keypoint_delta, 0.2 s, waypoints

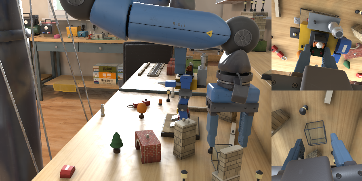R 200 270 526, 0 100 0, 100 0 -3, 58. L 126 155 738, 0 100 0, -21 0 -98, 27. Base. Camera 1138, 0 29 96, 100 0 0

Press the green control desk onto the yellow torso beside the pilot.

R500500500 L500498500497501485503501514 B500500500
